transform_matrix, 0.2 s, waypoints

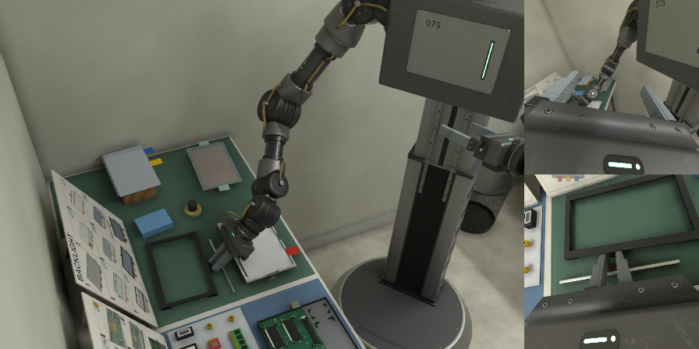R 584 -418 21, 58 -41 -71, -58 -81 0, 17. L 358 93 538, -35 -93 -9, -87 35 -35, 110. Base. Camera 1396 245 1244, -64 -40 -65, -52 85 -1
right matrix: 0.574 -0.580 0.578 0.584 -0.412 -0.814 -0.409 -0.418 0.708 -0.003 -0.706 0.021; gripper: 0.017
left matrix: -0.358 -0.868 -0.345 0.358 0.045 0.353 -0.934 0.093 0.933 -0.350 -0.088 0.538; gripper: 0.110
base: 0.000 0.000 0.000

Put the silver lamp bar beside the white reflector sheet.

right matrix: 0.581 -0.580 0.571 0.576 -0.406 -0.814 -0.415 -0.417 0.705 0.009 -0.709 0.039; gripper: 0.000
